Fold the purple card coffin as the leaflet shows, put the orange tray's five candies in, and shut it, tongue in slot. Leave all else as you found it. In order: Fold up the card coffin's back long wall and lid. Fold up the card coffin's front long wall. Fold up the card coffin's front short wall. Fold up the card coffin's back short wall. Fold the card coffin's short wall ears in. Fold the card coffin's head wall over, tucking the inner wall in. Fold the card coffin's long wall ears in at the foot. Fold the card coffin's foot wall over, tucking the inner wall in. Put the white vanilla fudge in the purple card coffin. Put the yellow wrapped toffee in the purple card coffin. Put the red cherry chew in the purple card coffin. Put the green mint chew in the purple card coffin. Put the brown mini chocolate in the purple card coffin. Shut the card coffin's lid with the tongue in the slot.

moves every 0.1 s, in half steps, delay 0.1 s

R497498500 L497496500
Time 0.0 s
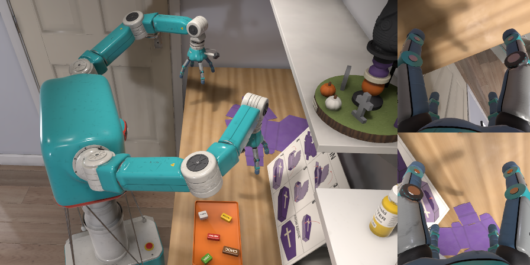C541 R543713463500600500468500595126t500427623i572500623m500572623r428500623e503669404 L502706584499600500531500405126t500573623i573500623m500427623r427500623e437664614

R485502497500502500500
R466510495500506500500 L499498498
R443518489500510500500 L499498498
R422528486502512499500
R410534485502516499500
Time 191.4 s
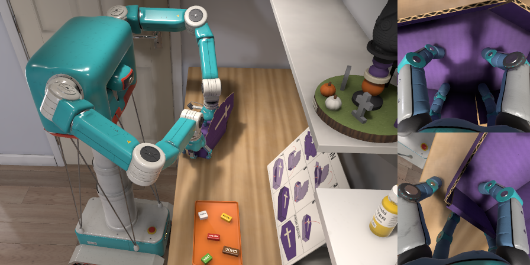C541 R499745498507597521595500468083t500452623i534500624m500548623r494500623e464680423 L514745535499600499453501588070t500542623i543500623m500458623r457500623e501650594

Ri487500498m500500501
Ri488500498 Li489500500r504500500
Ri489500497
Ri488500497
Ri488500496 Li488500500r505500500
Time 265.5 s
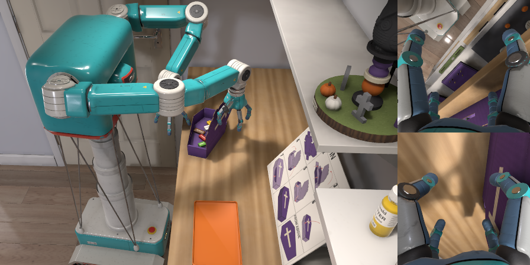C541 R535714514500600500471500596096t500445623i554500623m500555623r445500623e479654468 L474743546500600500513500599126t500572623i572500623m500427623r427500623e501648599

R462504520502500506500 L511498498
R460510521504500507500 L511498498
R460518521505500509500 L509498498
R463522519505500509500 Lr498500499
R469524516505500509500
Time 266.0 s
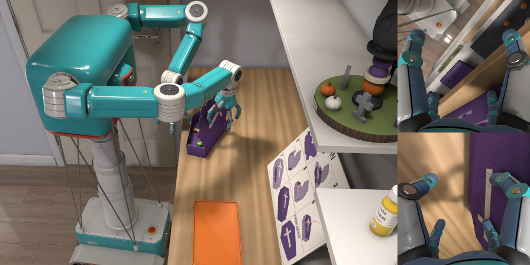C541 R526717519494600504471495596095t500445623i554500623m500554623r445500623e479656464 L476743545500600500512500599126t500572623i572500623m500427623r431500625e501648599

R476520513504500507500 Lr495500498
R484514509502500506500 Lr494500497
R490508504
Lr493500497
Lr493500497
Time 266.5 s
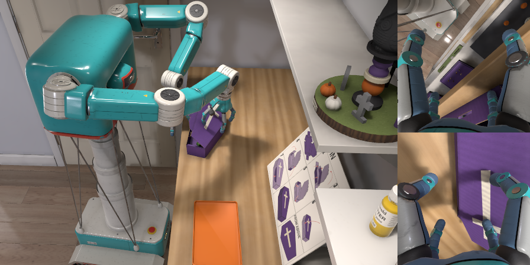C541 R521721521489599506472491595095t500445623i554500623m500554623r445500623e479660464 L476743545500600500512500599126t500572623i572500623m500427623r430500624e501648599

Rm500501499
Lr494500497
Rm500502499 L500496500r494500497
hold
hold
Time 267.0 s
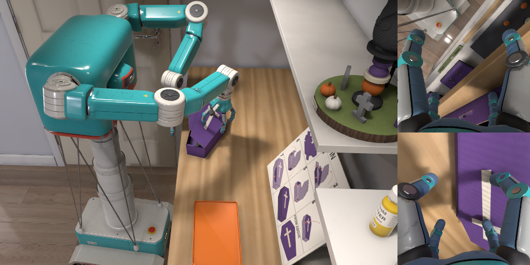C541 R521721521489599506472491596095t500446623i554500623m500554623r445500623e479660464 L476743545500600500512500599126t500572623i572500623m500427623r427500623e501648599

hold
R495504504
R490510506500502500500m500503501
R485520507501504502500 Lr495500498
R485524507501504504500
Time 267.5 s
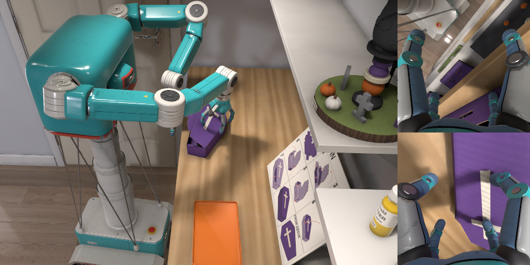C541 R520723522489599507473491596095t500446623i554500623m500554623r445500623e479661464 L476743545500600500512500599126t500572623i572500623m500427623r427500623e501648599

R485526507502502506500
R487524506 Lr496500499
R488522505503500503500 Lr497500499
R491520505
R494518505501500502500 Lr498500499
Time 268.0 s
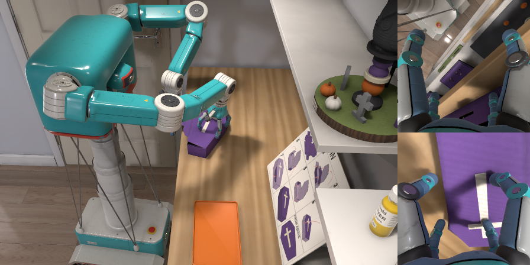C541 R517730523485599509475488596097t500446623i554500623m500556623r445500623e478666464 L476743545500600500512500599126t500572623i572500623m500427623r425500623e501648599

R494518502501500502500m500499500e500506506
R496514501 Lr499500499
R497508500500500500500i501500500
R497506500m500498500
R497504500 Lr498500500
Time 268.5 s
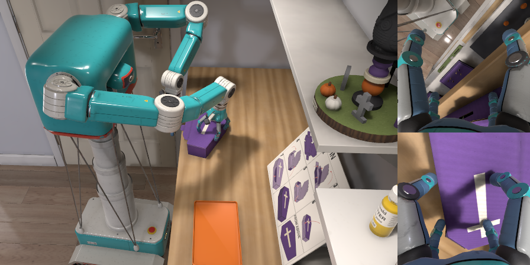C541 R516734524484598510475486596097t500445623i555500623m500556623r445500623e478668466 L476743545500600500512500599126t500572623i572500623m500427623r426500623e501648599

Lr499500500
Rm500498500
Rm500497500
hold
L498490501r500500499
R499504498m500497500 L500484503502504499500
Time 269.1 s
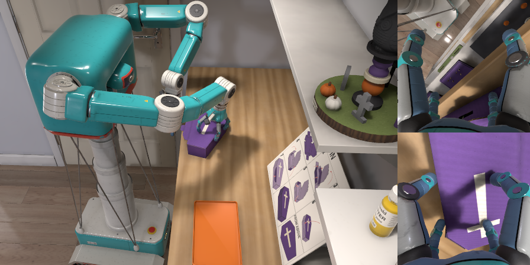C541 R516734524483598510475486596097t500445623i555500623m500556623r445500623e478668466 L476743545500600500512500599126t500572623i572500623m500427623r426500623e501648599

L501480504502506499500
R500506497t500500499 L502480506r499500500
Ri500500501 L505486503500502500500
R500506497m500496501 L508492501500502500500
R500506497499500498500 L509496498
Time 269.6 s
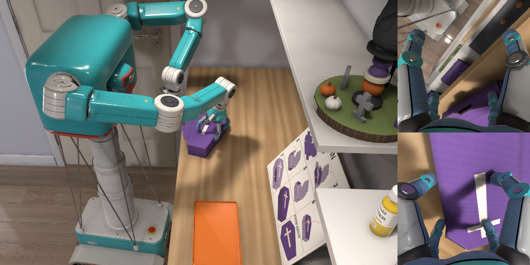C541 R516734524483598510475486596097t500445623i555500623m500555623r445500623e478668466 L477739546500600500515500599126t500572623i572500623m500427623r429500624e501644601

Rt500500501 L507498499r496500498
R500506497 Lr494500497
Lr492500497
L497498500r491500497
Ri499500501 L490496501r490500496
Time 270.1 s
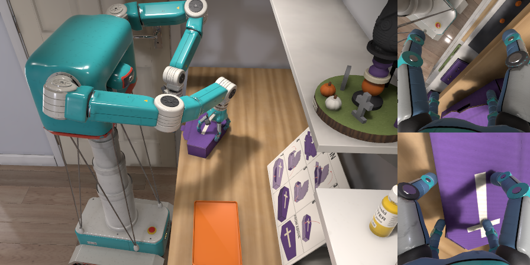C541 R517734524483598510475486596096t500445623i556500623m500555623r445500623e478668466 L478739546500600500515500599126t500572623i572500623m500427623r432500625e501644601

L486496502r491500496
R499504498 L486496502r493500497
R499502498 Lr495500498
Ri498500501 Lr502500501
Ri498500500 Lr505500502
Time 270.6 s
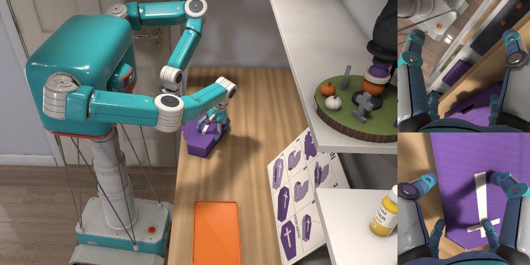C541 R517734524483598510475486596096t500445623i556500624m500555623r445500623e478668467 L476739547500600500515500599126t500572623i572500623m500427623r422500621e501644601

hold
hold
Lt500495503i498500501m500503501r504500502
Ri497500500 Lt500475508i487500505m500512505r517500506
Lt500448507i468500508m500531508r536500509
Lt500428495i457500507m500548507r545500507
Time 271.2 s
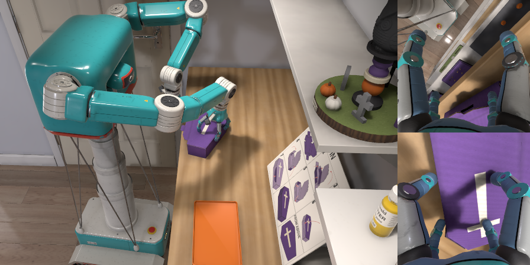C541 R517734524483598510475486596096t500445623i556500623m500555623r445500623e478668466 L476739547500600500515500599126t500570625i571500624m500428624r428500624e501644601

Lt500430481i460500503m500539504r541500502
Rm500496501 Lr527500499
Lt500479488i487500499
Ri496500500 Lt500495496i494500499m500505499r506500499
Rm500496500 Lt500501501i494500494m500509493r511500492
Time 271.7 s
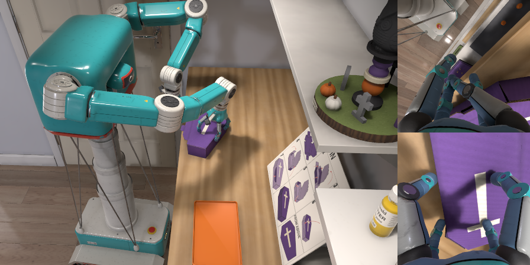C541 R517734524483598510475486596096t500445623i555500623m500555623r445500623e478668466 L476739547500600500515500599000t500482615i523500631m500474632r479500631e501644601

Lt500509505i493500480m500510479r505500480
R500502497 Lt500518509i498500466m500508465r498500466
Lt500515507i504500470m500502464r491500471
Lm500504473
Lt500505502i504500493m500497491
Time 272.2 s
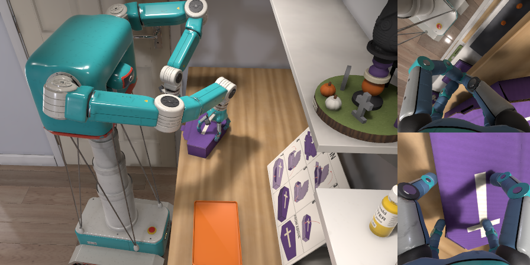C541 R517734524483598510475486596096t500445623i555500623m500555623r445500623e478668466 L476739547500600500515500599000t500494621i514500601m500483603r486500600e501644601

Ri497500501 Lt500504501i504500498m500497497r497500498
Li502500497r498500497
L497496497499492498500i501500497r499500497
Rm500496501 L498494491495478497500m500500499
L497490484489462494500
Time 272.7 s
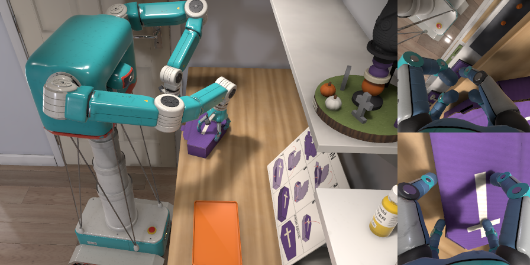C541 R517734524483598510475486596096t500445623i555500623m500555623r445500623e478668466 L476739546501600500513500599006t500500623i519500592m500480592r481500592e501644601

L497488479485448489500
L497486476483438486500
L498486473481434487500
L498486473481432487500e500532484
L498486473481432487500e499530474
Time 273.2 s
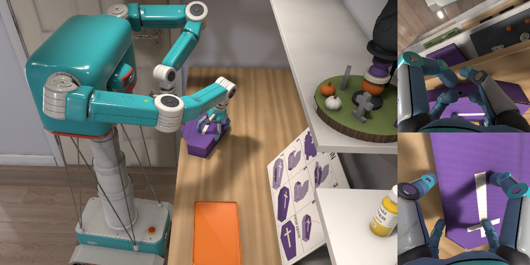C541 R517734524483598510475486596096t500445623i555500623m500554623r445500623e478668466 L475736540513599490465515593006t500500623i519500591m500480591r481500591e501650602

L496486471481434487500
L501486470478434487500
L507488468475436487500
L515490466473440487500
Rm500497500 L518492469473448487500
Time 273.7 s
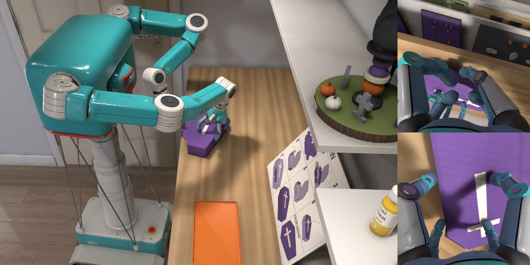C541 R517734524483598510475486596096t500445624i555500623m500554623r445500623e478668466 L477733532533593485422536551006t500500623i519500591m500480591r481500591e501660595

L515492474477460491500e494526484
L510494484485476495500
hold
L500498500499498498500
hold
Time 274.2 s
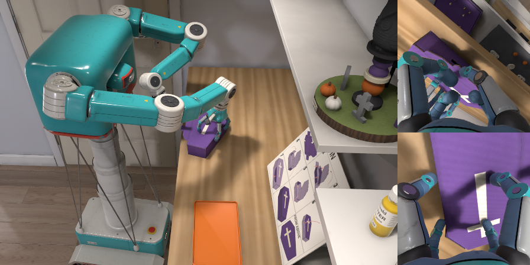C541 R517734524483598510475486596096t500445624i555500623m500554623r445500623e478668466 L480731526545588482414548518006t500500623i519500591m500480591r481500591e500667591

hold
L503502500
Ri497500500 L506506500
L510510502
L510514502
Rm500497501 L507516502
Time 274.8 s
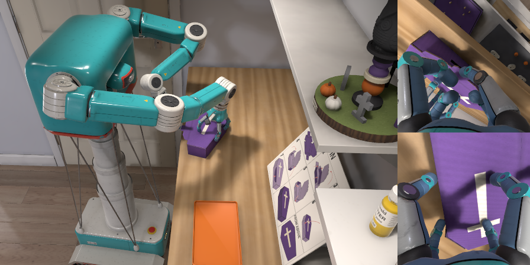C541 R517734524483598510475486596096t500445624i555500623m500554623r445500623e478668466 L482733526545587482414548517006t500500623i519500591m500480591r481500591e500667592

L507516499t500499500
L510516499
R499502498 L511514498
L514510498t500499500
L517506498
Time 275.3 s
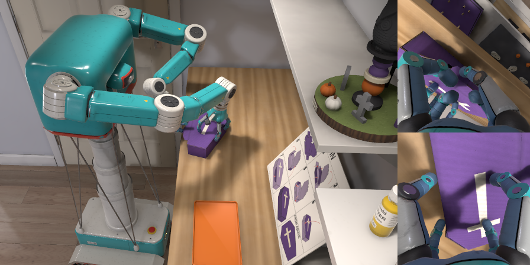C541 R517734524483598510475486596096t500445624i554500623m500555623r445500623e478668466 L484737526545587482414548517006t500500623i519500591m500480591r481500591e499670593

L517502498
Ri498500501 L516498497
L511494498
L506494498
R499502498 L497496500t500498499
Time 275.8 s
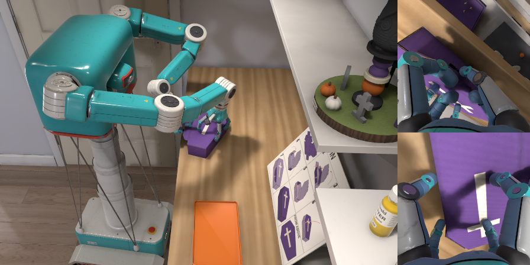C541 R517734524483598510475486596096t500445624i554500623m500554623r445500623e478668466 L488738526545588482414548517007t500501624i519500591m500480591r481500591e499669594

L486496502e501496492
Rm500498500 L474490504
Ri499500500 L473480502502502496500
L487470501501506486500
L504468499502510477500t500501500
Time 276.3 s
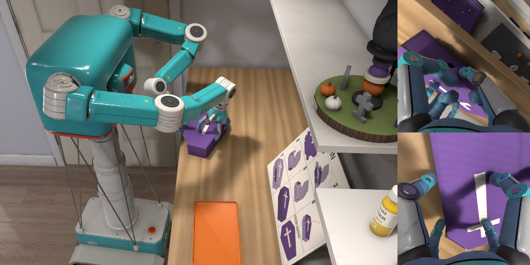C541 R517734524483598510475486596096t500445624i554500623m500554623r445500623e478668466 L484736526546587482415549518005t500499623i519500591m500480591r481500591e499668592

L514482498502508477500t500501500
L516498497500506482500
L510510499497502487500
L503516500498500491500
Rm500498500 L500518500
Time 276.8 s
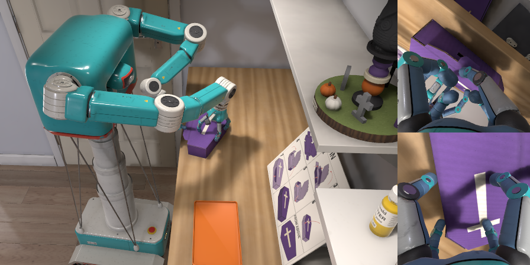C541 R517734524483598510475486596096t500445624i554500623m500554623r445500623e478668466 L487733526559578479426563522005t500499623i519500591m500480591r481500591e499667589

L503520500
L506520500t500504503
Ri500500501 L508518501e500502500
L508514501t500507504
L507510499t500508505
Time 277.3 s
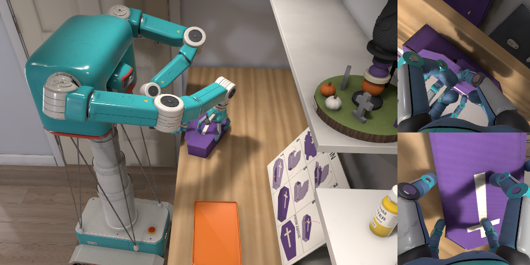C541 R517734524483598510475486596096t500445624i554500623m500554623r445500623e478668466 L488738525561576479427565522000t500494619i519500591m500480591r481500591e499670588

Ri501500500m500499500 Lt500509505
Lt500510506
Lt500509505
hold
R499502498500500500500m500500501
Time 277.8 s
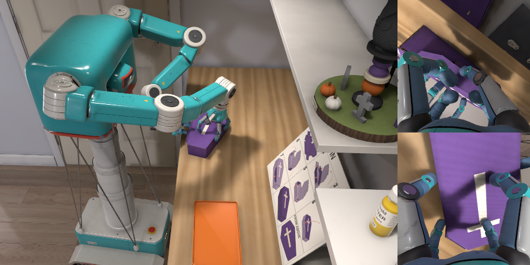C541 R517734524483598510475486596095t500445624i554500623m500554623r445500623e478668466 L488739525561576479427564522008t500502624i519500591m500480591r481500591e499670588

R500500497501500502500i501500500 L503496500
R503498497504500505500
R503496497504500507500 L503492497
R500494500504498507500 L503490497t500498499
Rm500500499 L502488499t500497499
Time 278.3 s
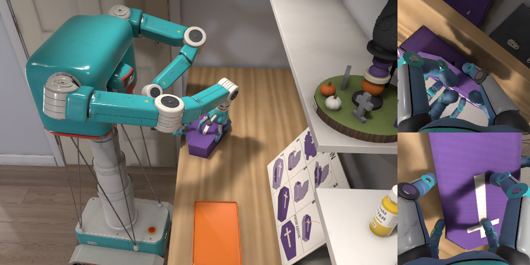C541 R517734524480597512475483596096t500445624i555500623m500554624r445500623e478669467 L489739525561577479427564522013t500507627i519500591m500480591r481500591e499670589

R499496498501500502500 L502490499t500496498
R497498500 L502492499t500495498
Rt500501500r501500500 L502492499t500494497
Rt500502499 Lt500494497
Lt500493496
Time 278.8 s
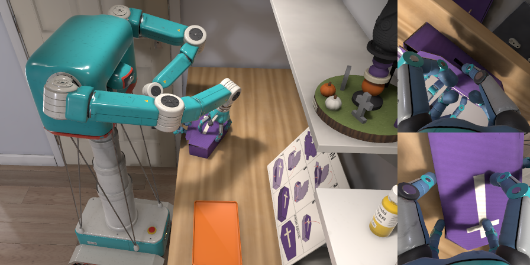C541 R518733524477596513475481595096t500444623i555500623m500554623r445500623e477669468 L490737525561577479427564522011t500505626i519500591m500480591r481500591e499668589

Lt500492496
Lt500491495
Rr502500499
Rm500501501 Lt500493496
hold
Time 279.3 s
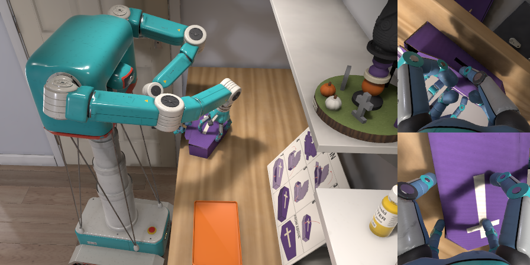C541 R517733524477596513475481595096t500445622i555500623m500554623r445500623e477669468 L490737525561577479427564522005t500499623i519500591m500480591r481500591e499668589

Rt500502501 Lt500496498
Lt500497499
Lt500498499
R498500501r501500501 L500498500t500499499
hold
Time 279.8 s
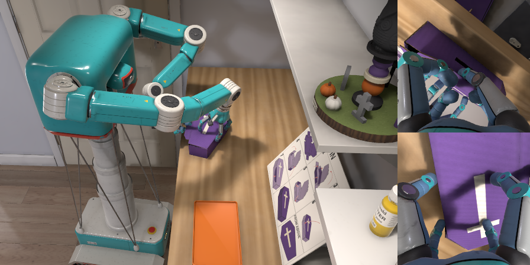C541 R517733524477596514475481595096t500445623i555500623m500555624r446500622e477669468 L490737525561577479427564522003t500497622i519500591m500480591r481500591e499668589

L502498499500498500500t500499499
Ri499500500 L504498499t500499500
Lt500499500
Rm500500499 L503498500t500499500
Rt500501500 L499498498t500499499
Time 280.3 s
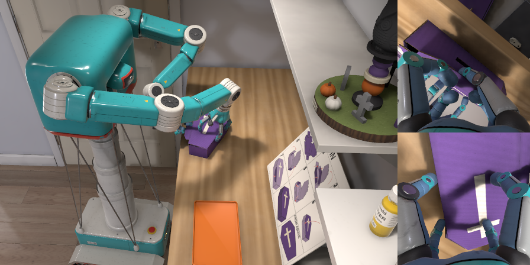C541 R517733524477596513475481595096t500446623i555500623m500555624r446500623e477669468 L491737525561577480426564522005t500499623i519500591m500480591r481500591e499668589

Rr500500501 L493502501t500499499
Rr500500501 L483504502t500499499
R498498501497500497500r499500500 L474504504t500500499
Rt500499500r500500499 L471496504
R499498498499500496500 L474484504500500503500
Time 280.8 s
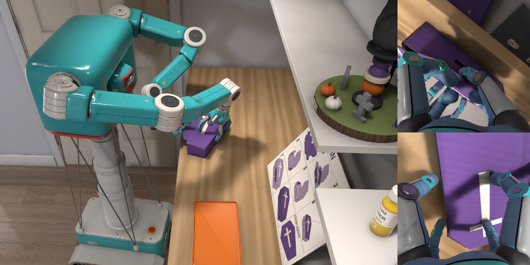C541 R517734524477597513475481595095t500446623i555500623m500555623r446500624e477669468 L489738525561577480426564522005t500499623i519500591m500480591r481500591e498670588

R499500498499500496500m500500501 L486474502501498504500e504486499
L500470500501498504500t500499500e506476500
L511476498
R498498501 L517490498500500497500
Rm500499500 L516502497499502496500t500501501
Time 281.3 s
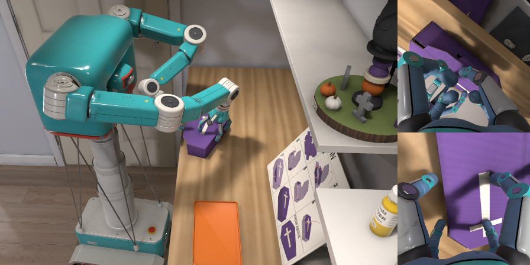C541 R517734524480597512475483595096t500445623i555500623m500555623r446500623e478669467 L486733525559578480425562521005t500500622i519500591m500480591r481500591e499667588

L511512498499502496500
L506516500
L503516500
L506514500
L506510500t500504502
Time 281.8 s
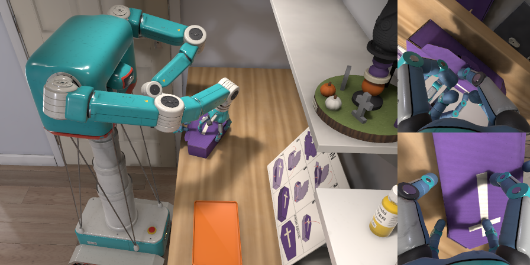C541 R517734524480597512475483595096t500445623i554500623m500555623r446500623e478669467 L489736525561577479426564522003t500497622i519500591m500480591r481500591e499669589

L503506500
Lt500506503
Lt500507504
Rt500501500
Lt500507504
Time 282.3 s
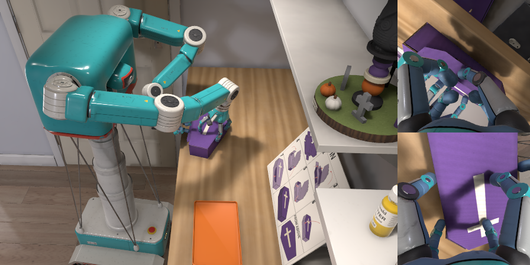C541 R517734524480597512475483595096t500445623i554500623m500555623r446500623e478669467 L490737525561577479426564522003t500497621i519500591m500480591r481500591e499670589

hold
hold
Lt500505503
hold
Rt500502500
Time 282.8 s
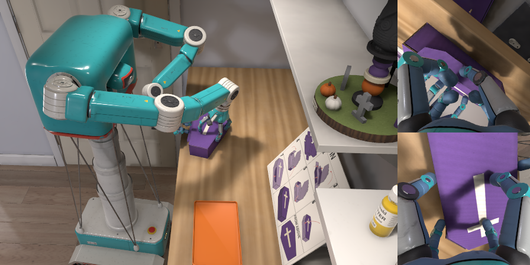C541 R517734524480597512475483595096t500445623i554500623m500555623r446500623e478669467 L490737525561577479426564522007t500501624i519500591m500480591r481500591e499670589

hold
Lt500502501
hold
L503498500
L503496500t500501500
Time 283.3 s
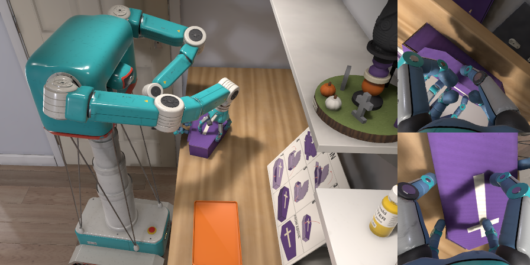C541 R517734524480597512475483595096t500445623i554500623m500555623r446500623e478669467 L490737525561577479426564522008t500502625i519500591m500480591r481500591e499670589

L503494500
L501492502t500499500
Lt500498499
L502494499t500497499
Lt500497498
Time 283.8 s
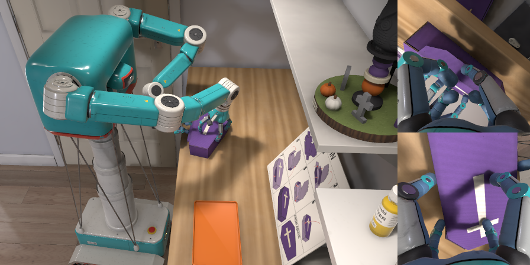C541 R518734524480597512474483595096t500445623i554500623m500555623r445500623e478669467 L490737525560577480426564522009t500503625i519500591m500480591r481500591e499669589

Lt500496498
Lt500496498
hold
Rr500500501 Lt500497498
R498498501501502502500
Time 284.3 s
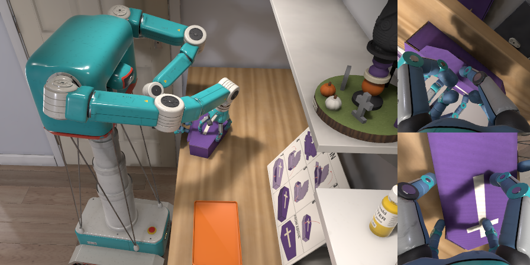C541 R518734524480597512474483595096t500445623i554500623m500555623r445500623e478669467 L490736525561577480426564522006t500500623i519500591m500480591r481500591e499669589

L503496500
R497496500500500503500 L506496500
R497496500500500503500t500502500r501500500 L507496499
hold
Rr501500499 L504496499t500500501
